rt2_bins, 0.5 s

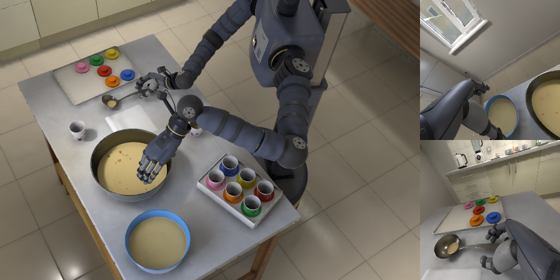R 554 -91 33, 73 16 -66, 16 -99 -7, 36, tips 15 21 124, 24 72 125, 6 73 125, -10 40 66, -21 39 59. L 540 471 337, 0 0 -100, -85 -52 0, 96, tips 15 12 123, 21 -106 124, 4 -106 125, -13 -107 122, -28 -104 102. Base. Camera 601 1247 1522, -16 -57 -80, -98 16 8

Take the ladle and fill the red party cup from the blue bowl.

0 128 128 117 128 128 128 162 128 130 128 128 126 128 128 126 128 128 128 128 128 128 128 128 128 128 128 128 128 0 128 128 128 128 128 128 128 128 128 128 128 128 128 128 128 128 128 128
